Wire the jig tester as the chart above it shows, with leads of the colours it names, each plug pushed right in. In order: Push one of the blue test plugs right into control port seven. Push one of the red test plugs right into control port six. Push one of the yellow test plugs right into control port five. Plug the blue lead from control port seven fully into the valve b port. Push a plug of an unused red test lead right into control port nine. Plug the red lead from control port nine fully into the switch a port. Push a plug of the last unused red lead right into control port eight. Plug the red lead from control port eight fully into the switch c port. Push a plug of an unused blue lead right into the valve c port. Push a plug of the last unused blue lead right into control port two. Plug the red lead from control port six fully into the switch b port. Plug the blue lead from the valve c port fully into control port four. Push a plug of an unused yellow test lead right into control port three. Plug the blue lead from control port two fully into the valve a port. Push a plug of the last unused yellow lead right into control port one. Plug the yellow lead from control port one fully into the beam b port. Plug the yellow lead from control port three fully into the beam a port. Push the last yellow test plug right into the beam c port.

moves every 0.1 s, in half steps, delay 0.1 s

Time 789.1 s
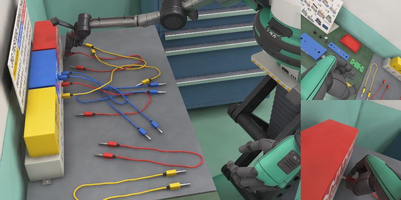C539 R408721611462592495486499599001t514537624i515561626m507546562r490543556l478542551e514664574 L538654395454557568558461572025t515474624i521433626m504433625r488432622l473431609e658606394

R502502500t500499500i500501500
Rt500498500i500501500
R509502502499500504500t500498500i500502500
R524502506496500515500t500497500i500502500
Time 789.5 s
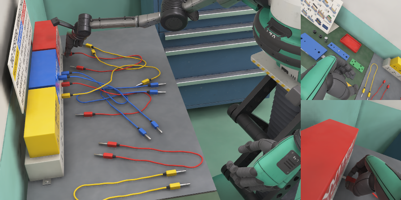C539 R408721610461592495486500599004t514535624i515563626m507546562r490543556l478542551e514665574 L538654395454557568558461572025t515474624i521433626m504433625r488432622l473431609e658606394

R539504509494500524500t501497500i500503500
R544502512493500529500t501496500m500500502r500499502l500499501
R535500508494500524500t501496500i500500499m500500504r500497503l501498503
R517500504m500498508r500496505l501498506
